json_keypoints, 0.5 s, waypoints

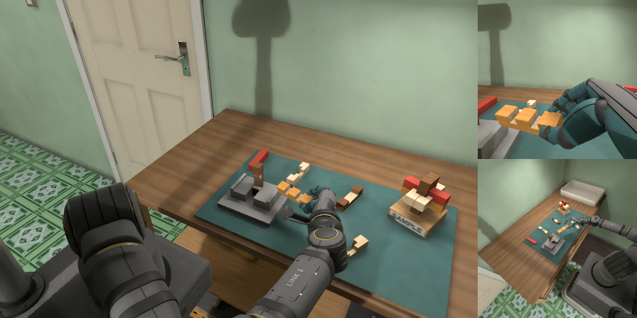R 428 -199 927, 44 65 -62, 90 -29 34, 18, tips 14 24 104, 18 54 105, 3 54 105. Base. Camera -135 -377 1462, 68 44 -58, 52 -85 -4
{"arm": {"points": [375.4, -277.3, 1001.1, 411.4, -193.6, 920.8, 445.2, -204.4, 933.5], "thumb": [13.7, 24.1, 104.3], "index": [18.5, 54.4, 105.4], "middle": [3.1, 54.4, 105.0]}, "base": [0.0, 0.0, 0.000]}

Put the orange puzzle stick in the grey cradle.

{"arm": {"points": [409.6, -204.3, 993.3, 413.1, -112.9, 914.7, 435.9, -113.3, 918.7], "thumb": [15.7, 47.0, 95.6], "index": [17.5, 40.9, 101.0], "middle": [4.2, 46.7, 102.3]}}
